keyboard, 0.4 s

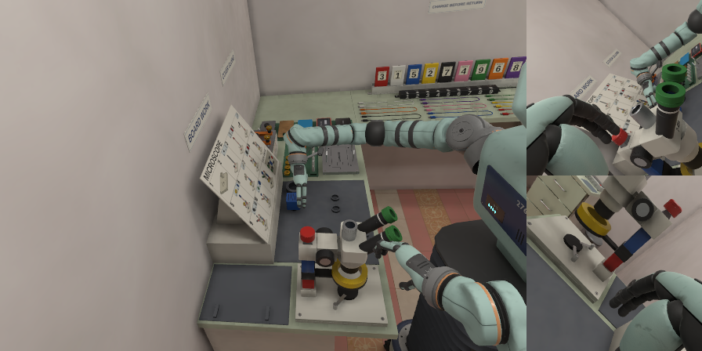R 40 744 805, -2 98 -17, -11 -17 -98, 62, tips 12 2 105, 18 77 106, 3 77 105. L 183 556 382, -22 89 41, 40 46 -79, 54, tips 12 -6 105, 17 -73 105, 3 -73 105. Base. Camera 1681, -8 62 78, 99 12 0

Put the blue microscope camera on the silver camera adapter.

R> a23 f35 w74 i7 l1
